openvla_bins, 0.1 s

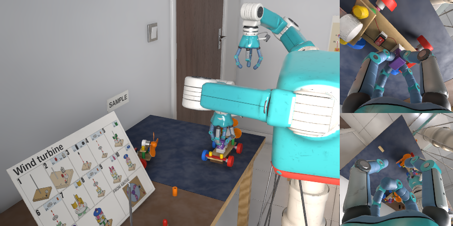R 317 -192 1439, 1 93 36, -32 35 -88, 0, tips 0 -28 123, 28 0 123, 0 -17 85, -28 0 123. L 197 112 1366, 1 93 37, 89 16 -43, 19, tips 0 17 122, 12 0 122, 0 -15 122, -12 0 121. Base. Camera 689, -1 -93 -37

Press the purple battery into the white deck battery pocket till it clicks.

128 128 128 128 128 128 0 128 128 128 128 128 128 128 128 128 128 128 128 128 126 127 128 128 128 8 128 128 128 128 128 128 128 128 128 128 128 128 128 128 128
